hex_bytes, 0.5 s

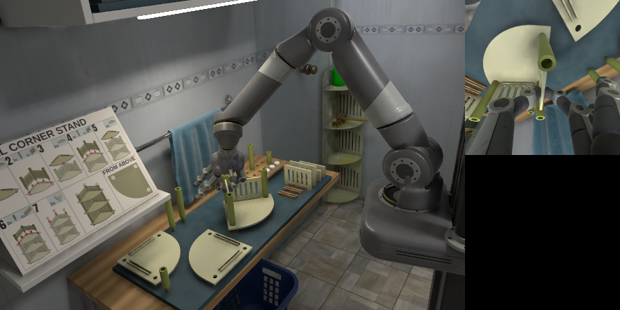R -80 649 1154, -11 94 33, -99 -6 -15, 0, tips 0 -13 175, 30 108 170, 0 10 178, -30 107 171. Base. Camera 802, -4 42 91, 100 9 0

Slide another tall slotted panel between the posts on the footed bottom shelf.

8487EF8C8800800800FFF800800800800800800800800800800800800800800800
